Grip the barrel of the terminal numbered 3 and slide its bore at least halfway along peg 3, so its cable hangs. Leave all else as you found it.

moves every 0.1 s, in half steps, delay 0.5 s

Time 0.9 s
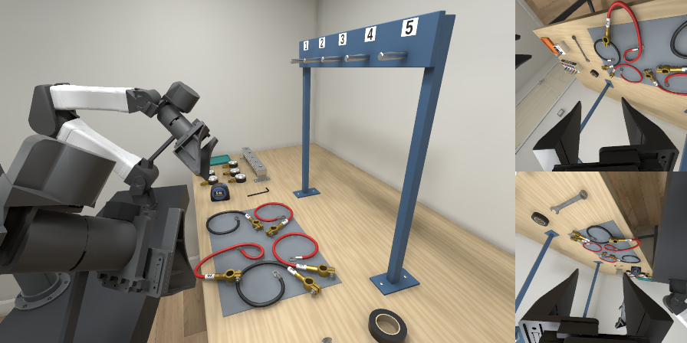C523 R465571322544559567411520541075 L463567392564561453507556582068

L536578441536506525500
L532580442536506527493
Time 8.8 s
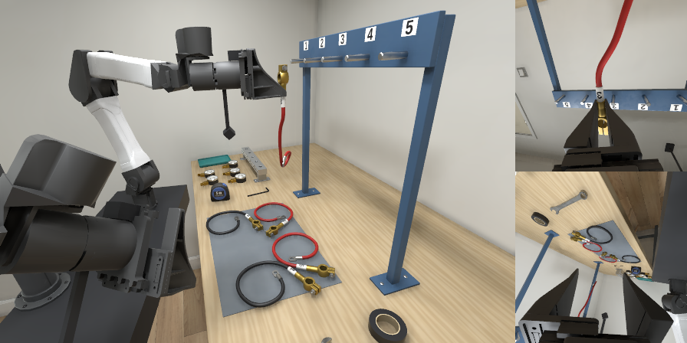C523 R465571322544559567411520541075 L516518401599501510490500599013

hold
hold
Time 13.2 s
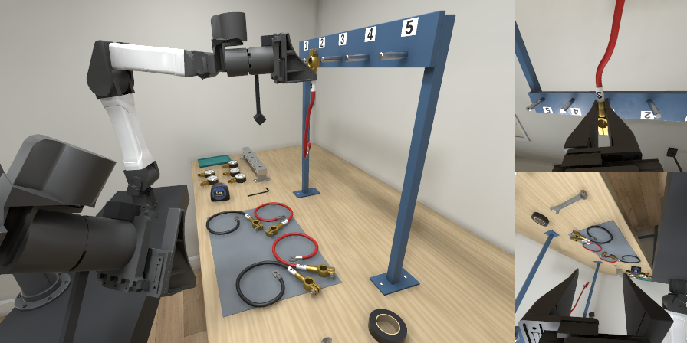C523 R465571322544559567411520541075 L534511408599499511489500599013

L518448505500502485500
L523450508
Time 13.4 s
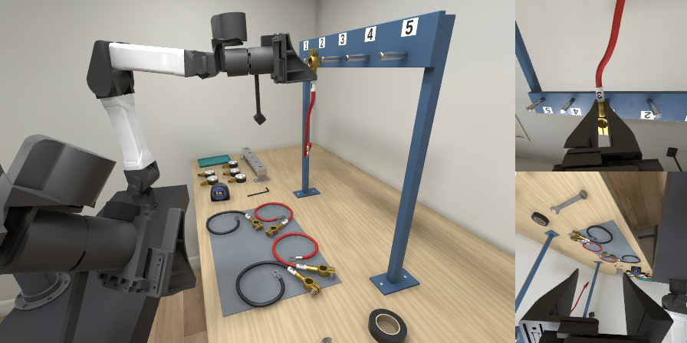C523 R465571322544559567411520541075 L534511408599499511489500599013

L527450509
L527452509
L527452509
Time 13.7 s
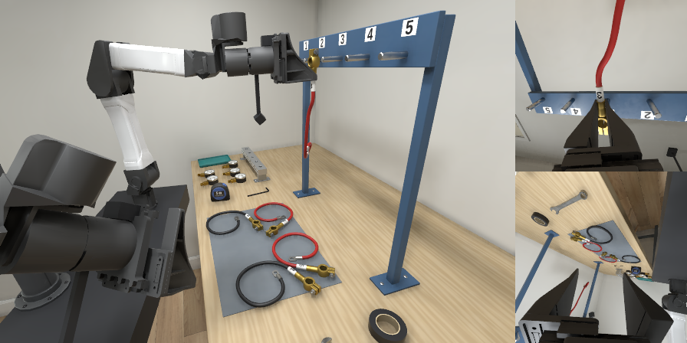C523 R465571322544559567411520541075 L534511408599499511489500599013

L530450511
L533452514
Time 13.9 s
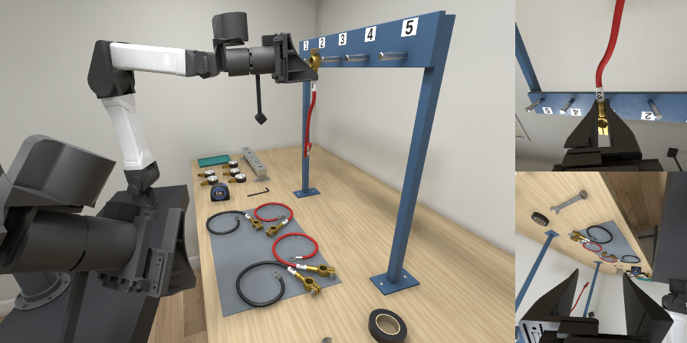C523 R465571322544559567411520541075 L536511409599498510490500599013

L537452515
L542450516
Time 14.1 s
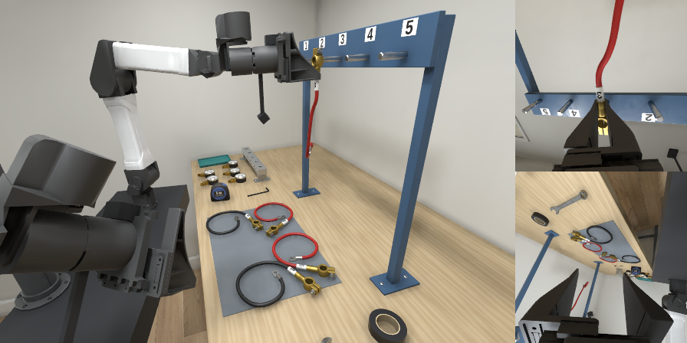C523 R465571322544559567411520541075 L537511409599499510490500599013

L543450513
L537450513
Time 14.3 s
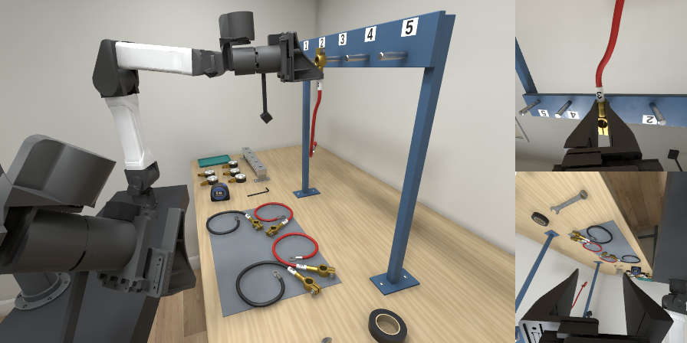C523 R465571322544559567411520541075 L539511410599498510490500599013

L530450511
L526448514
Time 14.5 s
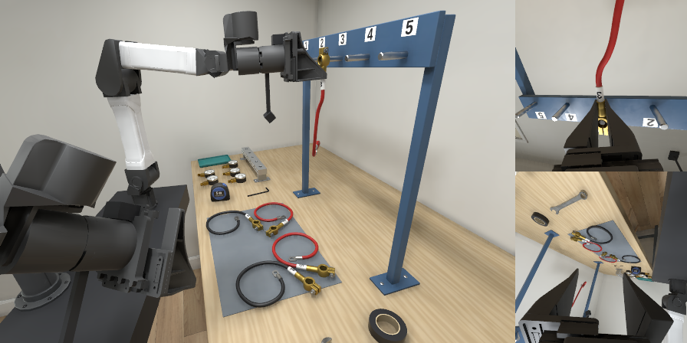C523 R465571322544559567411520541075 L541511411599498510490500599013

hold
hold
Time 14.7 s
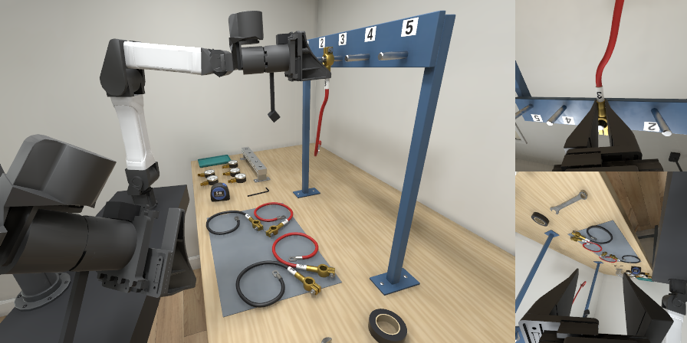C523 R465571322544559567411520541075 L544510412599498510490500599013

hold
hold
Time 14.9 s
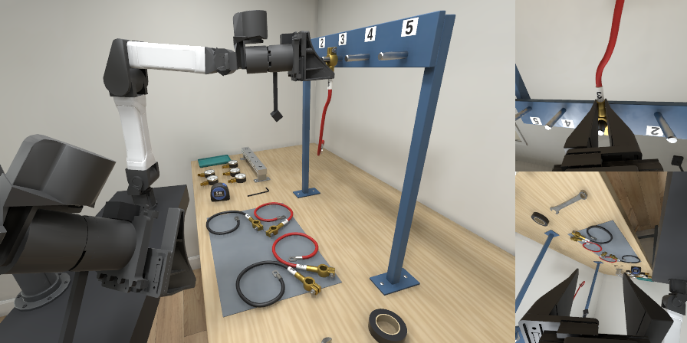C523 R465571322544559567411520541075 L545511411600500510490499600013

hold
hold
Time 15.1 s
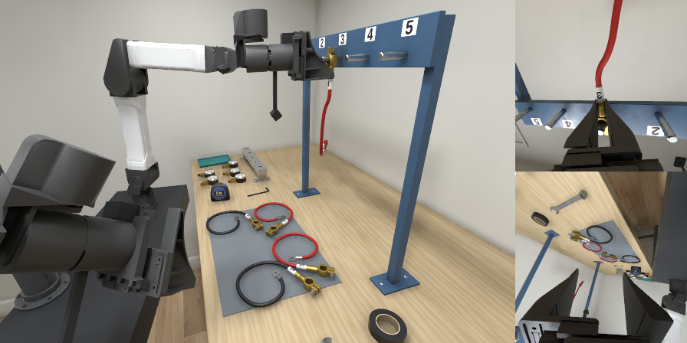C523 R465571322544559567411520541075 L545511412600501509491498600013

hold
hold
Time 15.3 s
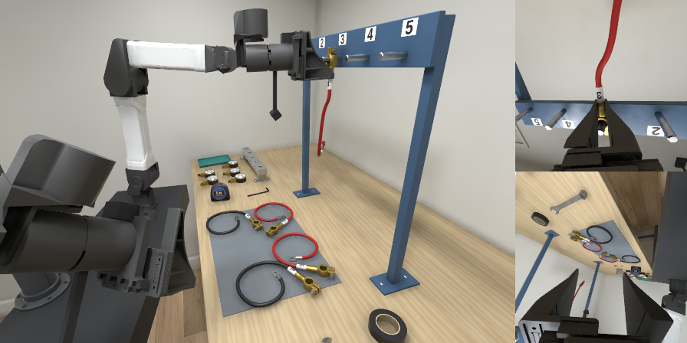C523 R465571322544559567411520541075 L545511412600501509491498600013

hold
hold
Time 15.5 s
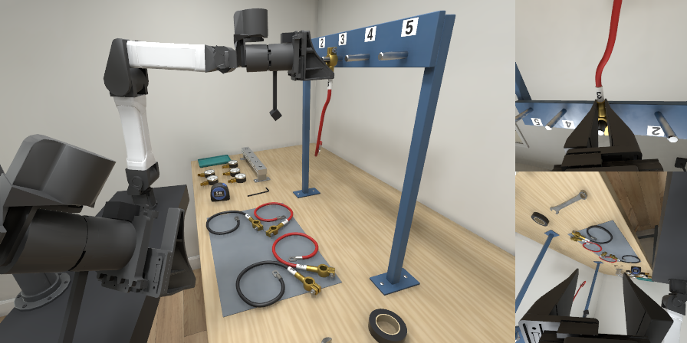C523 R465571322544559567411520541075 L545511412600501509491498600013

hold
hold
